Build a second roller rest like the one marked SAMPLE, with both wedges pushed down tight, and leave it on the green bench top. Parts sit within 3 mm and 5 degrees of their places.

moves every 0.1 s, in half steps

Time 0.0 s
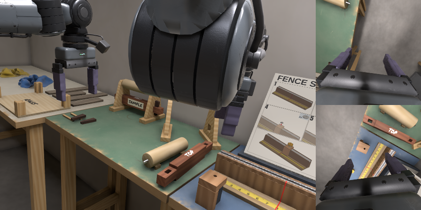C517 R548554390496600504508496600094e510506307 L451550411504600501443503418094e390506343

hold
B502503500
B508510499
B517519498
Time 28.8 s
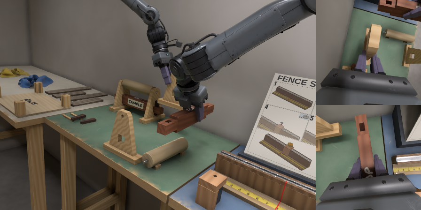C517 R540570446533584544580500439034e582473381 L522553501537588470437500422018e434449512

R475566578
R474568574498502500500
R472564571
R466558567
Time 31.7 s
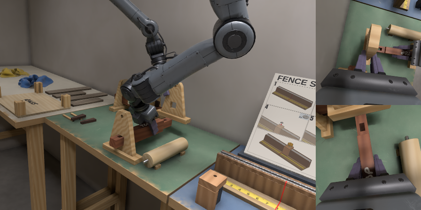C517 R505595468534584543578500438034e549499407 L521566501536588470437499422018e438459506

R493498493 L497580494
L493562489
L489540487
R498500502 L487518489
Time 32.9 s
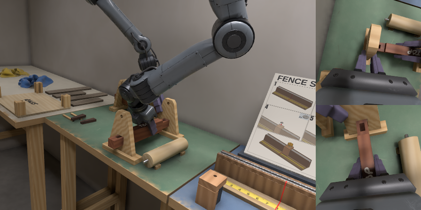C517 R504595467534584543578500437034e549499407 L515583493537588471438500422018e436468502

hold
hold
R500502500498500500516
hold
hold
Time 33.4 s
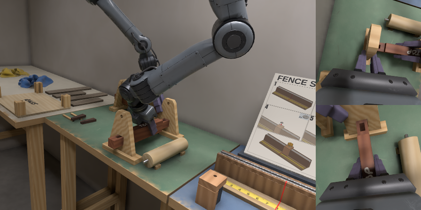C517 R504595466534584542578500437034e549500407 L515583493537588470438500422018e436468502

hold
hold
hold
R500494500
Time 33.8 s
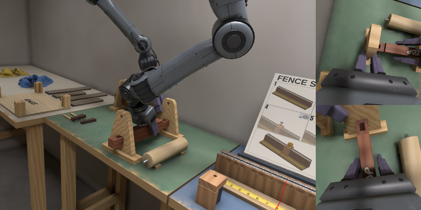C517 R504596466534584542578500437050e549500407 L515583493537588470437500422018e436468502

R500474500
R500448500
R502424498
R505412492
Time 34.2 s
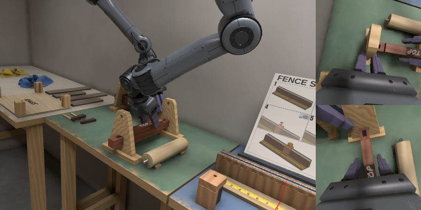C517 R504585466534584542578500438050e555496410 L515583493537588470437500422018e436468502

R515432465500502500500
R526466434502504500522
R535506417500504500500
R537534417500504498500e508492503
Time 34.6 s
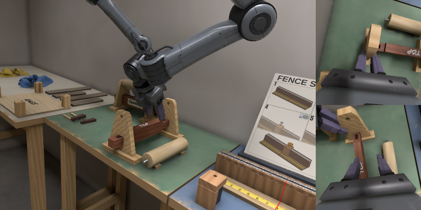C517 R508575456534584542577501436050e563487416 L515583493537588470437500422018e436468502

R535548413500504498500
R529548421500504500500
R527540437
R518530452e496512476
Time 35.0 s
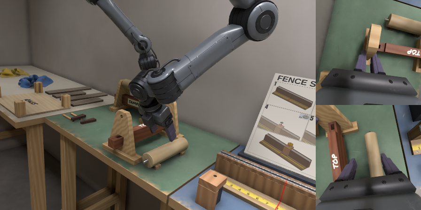C517 R516586437535584541575500434072e563489414 L515583493537588470438500422018e436468502

R510516475e495510484
Re497504494
hold
hold
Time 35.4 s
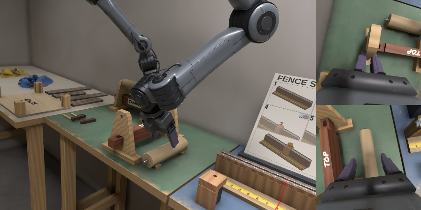C517 R518588434535584541575500434072e562490412 L515583493537588470437500422018e436468502

R507516509500502500500
R514534519
R520542520
R520544522
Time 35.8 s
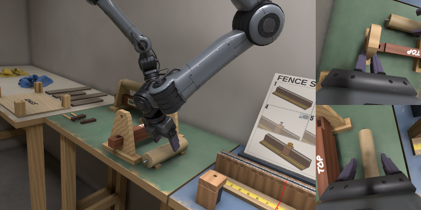C517 R520594437536584541575500433072e563491405 L515583493537588470437500422018e436468502

R520542520
R515534515
R509518507
hold
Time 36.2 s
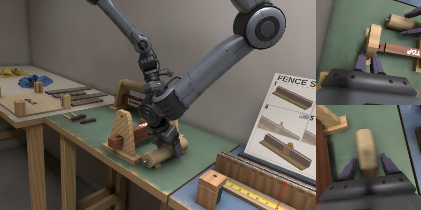C517 R523602440536584541575500433072e562493401 L515583493537588470438500422018e436468502

hold
R500500502500500500460
R500500502500500500460
R500500500500500500460
hold
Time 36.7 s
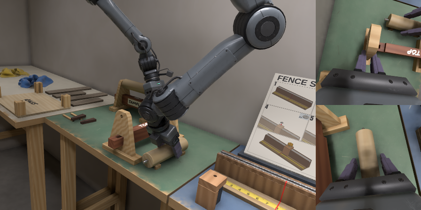C517 R523602441536584541575500433068e562493401 L515583493537588470437500422018e436468502

R500500500500500500460
R500500500500500500460
R500496502500500500490
R507474509500500500490
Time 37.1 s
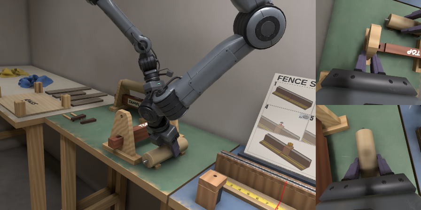C517 R523602441536584541575500434049e562493401 L515583493537588470437500422018e436468502

R514450521500500500490
R515426531
R505412540
R484412546500496500500
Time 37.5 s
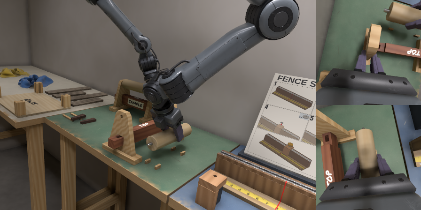C517 R526587447536584541575500434049e570485404 L515583493537588470437500422018e436468502

R462422549500494500500
R448442551500496500500
R446462549500496500500
R446480545
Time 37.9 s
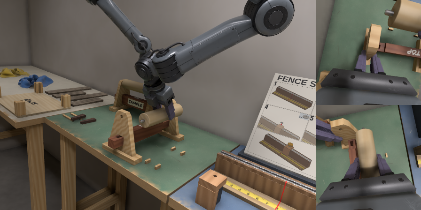C517 R515573458534584542577500437049e569484411 L515583493537588470437500422018e436468502

R449492542
R457496536502500500500
R466498527
R479498518
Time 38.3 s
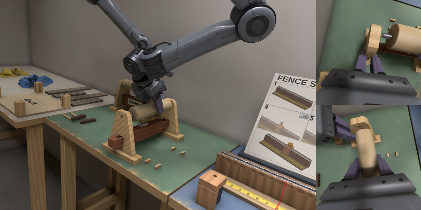C517 R507572465534584542578500437049e562489416 L515583493537588470438500422018e436468502

R491500507
R496498502
R498498502
hold
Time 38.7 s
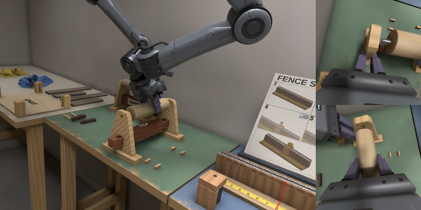C517 R504572467534584543578500437049e561490416 L515583493537588470438500422018e436468502

hold
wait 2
R498500498498500500500 L498500498
R498500496 L496498494
R495500492 L491498489
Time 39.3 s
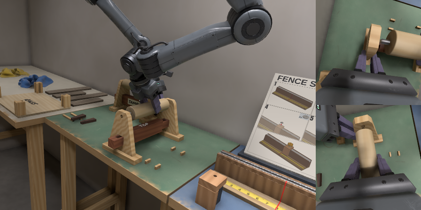C517 R504573466534584542578500437049e560490415 L515583493537588471438500422018e436468502

R495498492 L489500487
R493498493 L487500485
R493498493 L487498483
R491498491 L484498481
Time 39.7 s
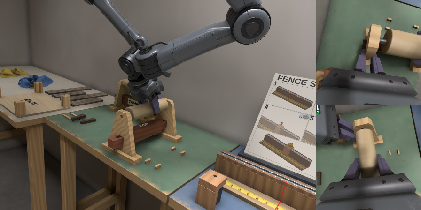C517 R503573465534584542578500437049e560490417 L513583490537588471438500422018e433468504

R491498491 L482500481
R491500491 L482500481
R491500489 L482500479
R491498491 L487498483
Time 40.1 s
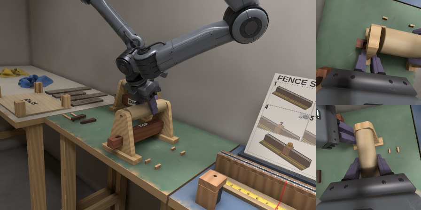C517 R501573463534584542578500437049e559489419 L509583485537588471438500422018e429468506

R493498493 L491498489
L496500494
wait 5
R500500498 L500500498
hold
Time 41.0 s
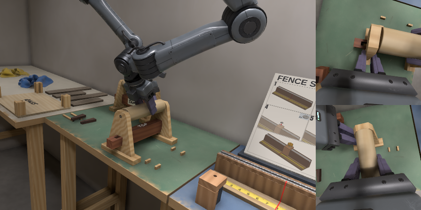C517 R500573462534584542578500437049e559489420 L507583484537588471438500422018e428468506

hold
R500500500500498500519 L500500498500500500518
hold
R500500498500500500500
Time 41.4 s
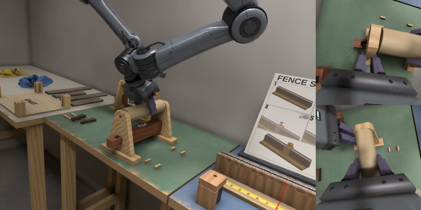C517 R500573462533584542578500438053e559489419 L507583484537588471438500422021e428468506

hold
hold
hold
R500498500 L498496502
R500480500 L489474509
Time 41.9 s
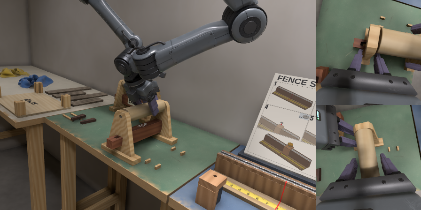C517 R500573461533584542578500437068e559489420 L507583483537588471438500422036e428468506

R500460502 L473454518500496500500
R500444504 L446460527498480504500
R500436500e513470533 L420482527499462508500
R498444498e509472531 L410502522499452510500
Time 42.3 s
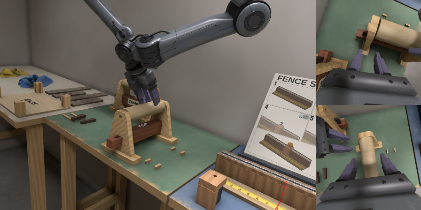C517 R500561461533584542578500438068e562484425 L496575489539589476450498413036e414462514

R498458500 L411518518499448510496
R502478498 L415526515499446510500
L413530515499446510500
R500500500 L413530517499448510500
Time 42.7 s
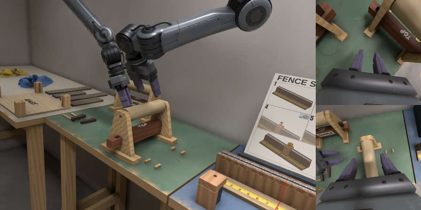C517 R500555461533584542578500437068e563481427 L479579492538592490484495401032e395465513

L413530517499448510500
L413530515499448510500
L413532513499448510500
L413530513499448510500
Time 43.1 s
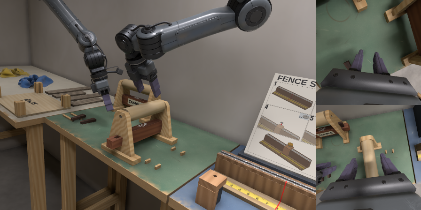C517 R500555461533584542578500437068e563481428 L457587496531595504530495405032e381469509

L413530515501448510500
L413530515501448510500
L417528513499450510500
L431524512499458508500
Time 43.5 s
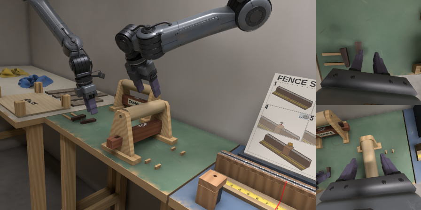C517 R500555461533584542578500437068e563481428 L437594499520597514565498424032e370471504

L449518508501470506500
L472510502500484504500
hold
hold
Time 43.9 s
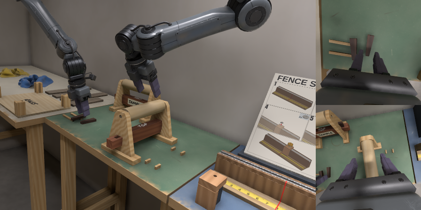C517 R500555461533584542578500437068e563481428 L430596500515597517576500434032e367472502

hold
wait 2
L502500502
hold
hold
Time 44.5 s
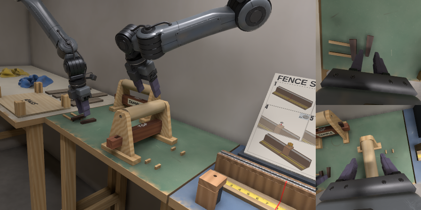C517 R500555461534584542578500437068e563481428 L431596500515597517575500434032e368472502

hold
L502520504
L507540507500498500500
L509546507
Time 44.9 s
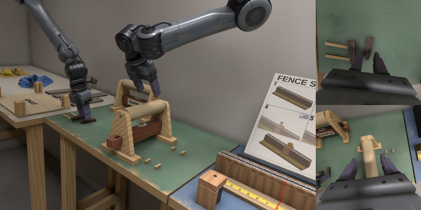C517 R500555461534584542578500437068e563481428 L432602501515597517576500435032e370475501

L506540505500500500468
L502522504
hold
hold
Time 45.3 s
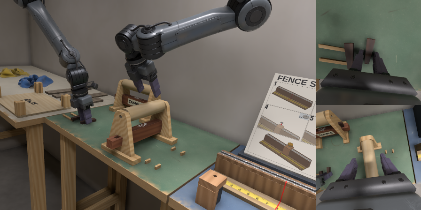C517 R500555461533584542578500437068e563481428 L432606502515597517576500435023e374478500

hold
L500500500
R500498502500500500466 L500496500
R501494506503496508500 L504476500500502498500
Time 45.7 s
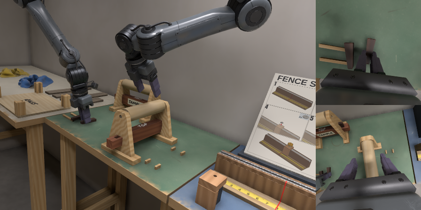C517 R500555462533585542578501438068e563481428 L432605501515597517575500434017e373478500

R501492510505490516500 L514452499502506496500
R501488516508484523500 L537436491505516490500
R502482520511480529500 L557430485509526483500
R504480520513480529500e543510344 L567434480508530479500
